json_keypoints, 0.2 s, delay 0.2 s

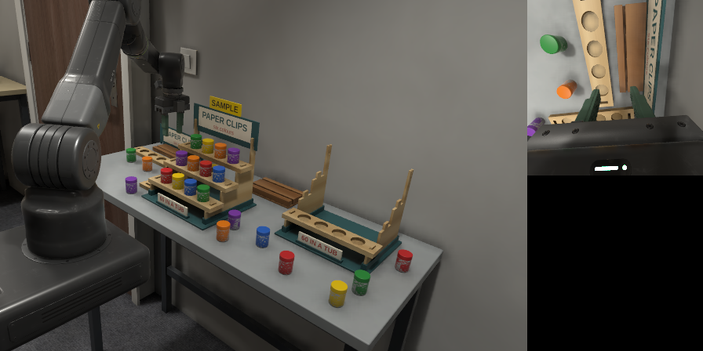R 606 360 931, 0 0 -100, 100 -2 0, 47. Base. Camera -256 -732 1358, 73 57 -38, 64 -76 9
{"arm": {"points": [606.6, 360.2, 1051.2, 572.9, 360.5, 931.3, 640.1, 359.4, 931.2]}, "base": [0.0, 0.0, 0.000]}

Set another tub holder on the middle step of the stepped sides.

{"arm": {"points": [572.1, 396.0, 1021.8, 530.8, 395.9, 901.8, 613.3, 395.3, 901.7]}}
